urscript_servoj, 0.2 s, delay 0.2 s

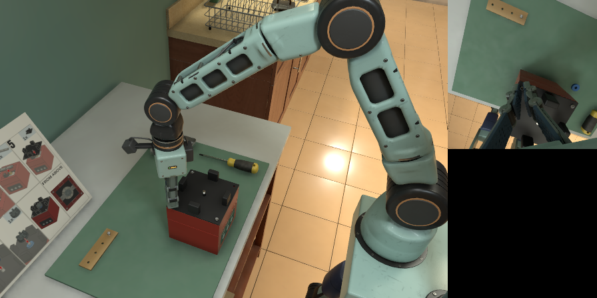R joints -1 29 8 101 -5 50 155, 522 66 164, 0 0 -100, 60 -80 0, 7. Torso joints 430. Base. Camera 223 575 855, 24 -70 -67, -93 -36 5
servoj([-0.0182, 0.5127, 0.1482, 1.7571, -0.0945, 0.8769, 2.7074])
rq_move(241)
set_torso([0.430])
set_base([0.000, 0.000, 0.0000])

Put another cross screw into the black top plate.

servoj([0.0190, 0.5160, 0.1938, 1.7574, -0.1202, 0.8768, 2.5147])
rq_move(213)
